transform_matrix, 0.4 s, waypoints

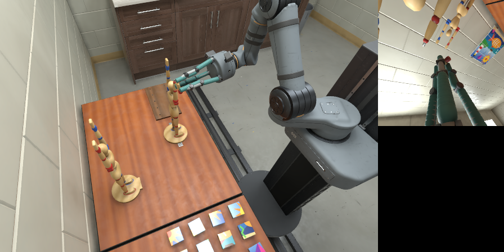R 486 -283 430, 99 16 -3, -8 28 -96, 22. Base. Camera 672 236 920, -23 -56 -79, -92 38 0
matrix: 0.146 -0.078 0.986 0.486 -0.947 0.276 0.162 -0.283 -0.285 -0.958 -0.034 0.430; gripper: 0.022
base: 0.000 0.000 0.000

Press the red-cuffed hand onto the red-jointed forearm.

matrix: 0.009 0.135 0.991 0.465 -1.000 0.014 0.007 -0.349 -0.013 -0.991 0.135 0.440; gripper: 0.000
